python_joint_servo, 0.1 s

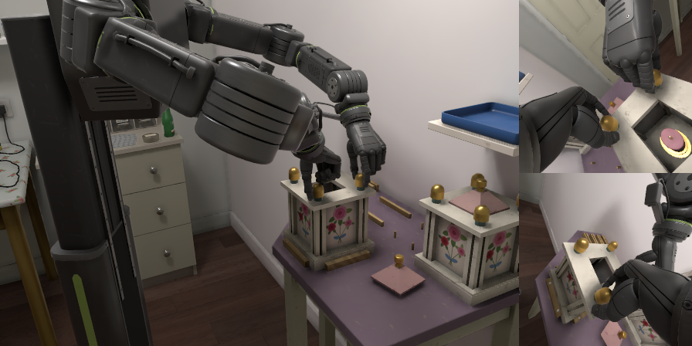R joints 74 44 -105 124 42 -45 38, 391 -40 173, 0 -2 -100, 52 85 -1, 18, tips 13 18 105, 13 61 105, 5 36 63, -8 34 56, -18 33 50. L joints 70 33 -93 98 75 -42 -6, 486 6 176, 0 0 -100, -32 95 0, 18, tips 13 -18 105, 13 -61 105, 5 -36 63, -8 -34 56, -18 -33 50. Torso joints 851. Base. Camera 352 -877 555, -8 92 -37, 100 6 -6
right.servo_j([1.287, 0.764, -1.835, 2.168, 0.732, -0.784, 0.671])
right.gripper.move(0.018)
right.move_thumb(0.013, 0.018, 0.105)
right.move_index(0.013, 0.061, 0.105)
right.move_middle(0.005, 0.036, 0.063)
right.move_ring(-0.008, 0.034, 0.056)
right.move_little(-0.018, 0.033, 0.050)
left.servo_j([1.224, 0.577, -1.616, 1.706, 1.313, -0.738, -0.109])
left.gripper.move(0.018)
left.move_thumb(0.013, -0.018, 0.105)
left.move_index(0.013, -0.061, 0.105)
left.move_middle(0.005, -0.036, 0.063)
left.move_ring(-0.008, -0.034, 0.056)
left.move_little(-0.018, -0.033, 0.050)
torso.move(0.851)
base.move(0.000, 0.000, 0.000)

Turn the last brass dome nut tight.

right.servo_j([1.507, 0.701, -2.035, 2.008, 1.457, -0.505, -0.259])
right.gripper.move(0.019)
right.move_thumb(0.013, 0.017, 0.105)
right.move_index(0.012, 0.061, 0.105)
right.move_ring(-0.008, 0.033, 0.056)
right.move_little(-0.018, 0.032, 0.050)
left.gripper.move(0.019)
left.move_thumb(0.013, -0.017, 0.105)
left.move_index(0.012, -0.062, 0.105)
left.move_little(-0.018, -0.033, 0.051)
